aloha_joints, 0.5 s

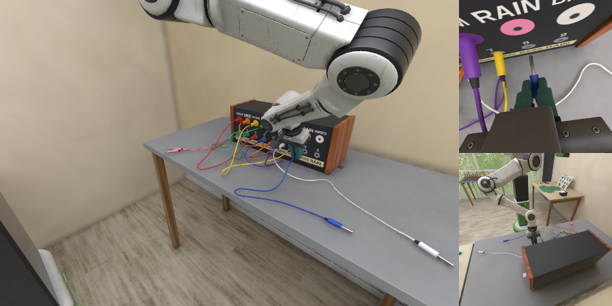R joints 81 74 -140 124 16 -55 81, 716 -127 921, 42 -3 -91, -8 -100 0, 12. Torso joints 599. Base. Camera 18 -404 1289, 67 59 -45, 65 -76 -3
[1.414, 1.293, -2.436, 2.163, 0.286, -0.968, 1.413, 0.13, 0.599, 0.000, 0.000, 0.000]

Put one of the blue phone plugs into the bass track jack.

[1.406, 1.287, -2.424, 2.143, 0.306, -0.958, 1.387, 0.00, 0.600, 0.000, 0.000, 0.000]
